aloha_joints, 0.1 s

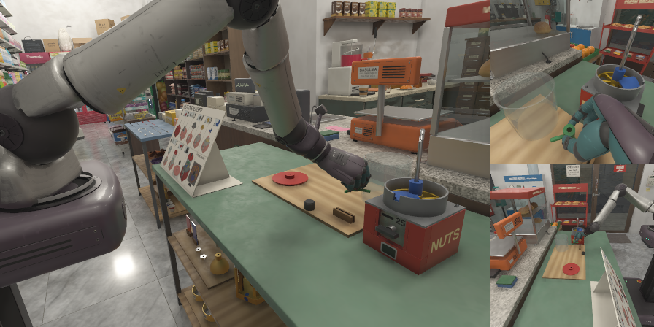R joints 29 64 43 93 58 -52 -13, 699 -45 92, 54 20 -82, 35 -94 0, 6, tips 15 32 124, 15 62 125, 7 45 63, -10 42 56, -22 41 51. Torso joints 720. Base. Camera 128 -511 391, 45 84 -31, 87 -50 -7
[0.499, 1.112, 0.757, 1.625, 1.005, -0.909, -0.232, 0.06, 0.015, 0.032, 0.124, 0.015, 0.062, 0.125, 0.007, 0.045, 0.063, -0.010, 0.042, 0.056, -0.022, 0.041, 0.051, 0.720, 0.000, 0.000, 0.000]

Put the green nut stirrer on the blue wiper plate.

[0.490, 1.018, 0.791, 1.644, 1.201, -1.056, -0.228, 0.00, 0.017, 0.051, 0.117, 0.018, 0.044, 0.118, 0.007, 0.045, 0.063, -0.010, 0.042, 0.057, -0.021, 0.041, 0.051, 0.720, 0.000, 0.000, 0.000]
